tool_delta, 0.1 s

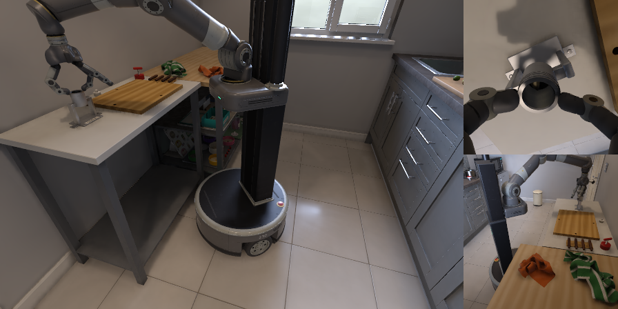R -623 327 927, 0 100 1, 70 -1 72, 42, tips 0 -36 159, 30 125 157, 0 30 161, -30 124 157. Base. Camera 1315, 1 56 83, 100 -1 0

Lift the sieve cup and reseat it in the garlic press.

R500500500500500500485t500504499i500493506m500492497r500493506 B500500500
